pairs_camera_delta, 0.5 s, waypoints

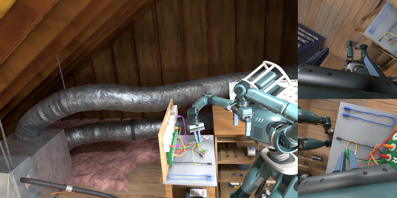R 343 292 1747, 18 98 4, -96 18 -21, 12. L 461 146 1248, 11 94 32, -14 -31 94, 110. Base. Camera 1038, -11 -94 -32

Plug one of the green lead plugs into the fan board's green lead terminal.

R: position x=-44 y=+31 z=-67 rotation rx=-1.8 ry=+29.5 rz=+10.2 grip=-12 | L: position x=+0 y=+0 z=+0 | base forward=+0 left=+0 turn_left=+0.0
